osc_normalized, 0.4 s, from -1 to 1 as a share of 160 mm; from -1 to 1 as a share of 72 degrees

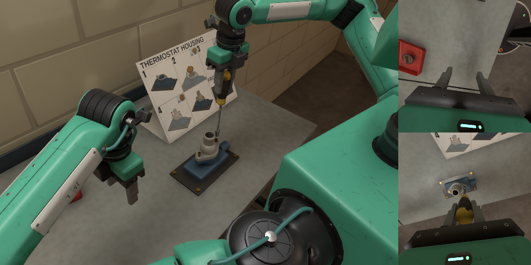R 492 -21 298, 0 0 -100, 14 -99 0, 33. L 376 338 221, 1 0 -100, -97 -25 -1, 60. Base. Camera -11 444 738, 58 -46 -67, -57 -82 6

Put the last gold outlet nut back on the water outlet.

[-0.017, 0.003, -0.039, -0.001, 0.001, -0.014, 0.58, 0.000, 0.000, 0.000, 0.000, 0.000, 0.000, -0.10, 0.000, 0.000, 0.000]
